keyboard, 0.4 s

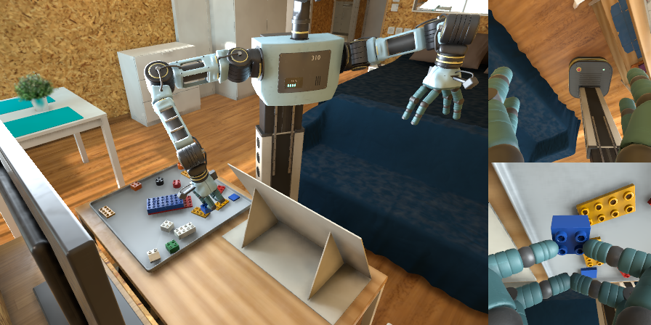R -121 674 833, 21 96 16, -61 0 79, 20, tips 19 -17 109, 19 19 109, -19 6 108, -19 -6 108. L 513 341 797, 0 100 0, -97 0 -23, 112, tips 19 66 131, 19 -66 131, -19 -66 131, -19 66 131. Base. Camera 733, -1 52 85, 100 2 0

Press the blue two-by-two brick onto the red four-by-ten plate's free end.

R> a57 w57 e12 x15 thumb 0 3 -3 index 0 -5 -4 middle 0 -4 -4 ring 0 4 -4
